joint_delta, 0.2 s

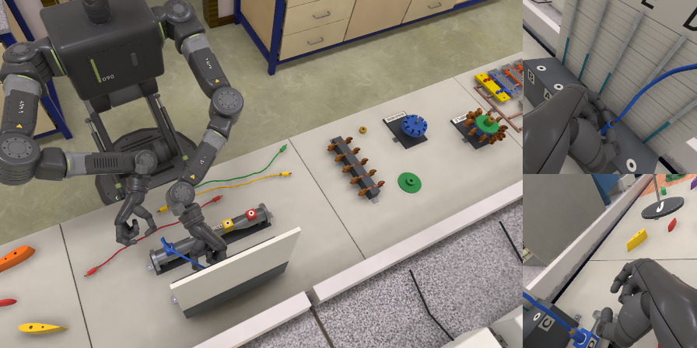R joints 104 21 -121 107 -150 103 22, 595 -146 109, 88 10 -47, 11 -99 0, 13, tips 17 27 107, 17 67 108, 6 43 74, -10 40 66, -22 39 59. L joints 85 4 -88 58 11 -59 155, 766 -35 117, 69 -53 -49, -60 -80 2, 2, tips 18 -35 106, 20 -58 107, 6 -45 63, -11 -43 55, -22 -42 51. Torso joints 185. Base. Camera 1047 -113 1120, -41 31 -86, 50 86 7

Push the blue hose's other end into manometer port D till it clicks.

R501500500500500500499499t500500500i500500500m500500499r500500500l500500500 L498499500497500502502498t500498499i500503499m500501500r500500500l501501501 B500500500
